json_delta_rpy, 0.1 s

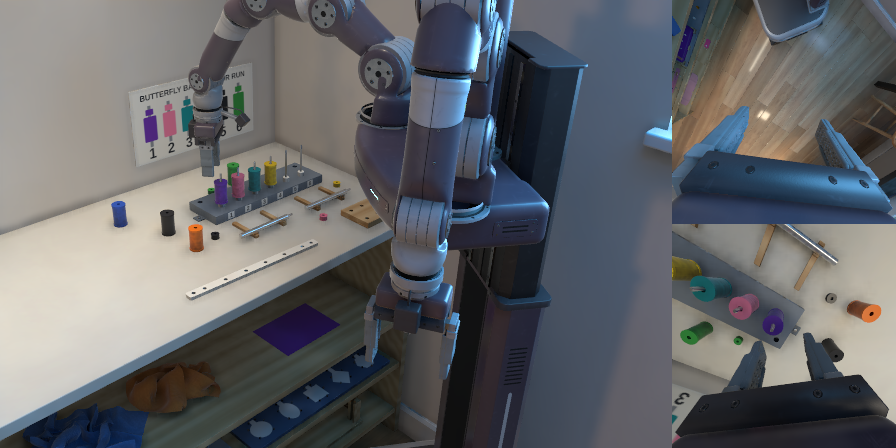R 408 -499 939, 0 -1 -100, 28 96 -1, 53. L 182 402 1038, 0 -1 -100, -87 50 0, 94. Base. Camera 471 1184 1704, -19 -85 -48, -98 20 4

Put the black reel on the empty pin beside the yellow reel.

{"right": {"position": {"x": 19.1, "y": 13.1, "z": -3.2}, "rotation": {"roll": -0.1, "pitch": 0.0, "yaw": -2.5}}}
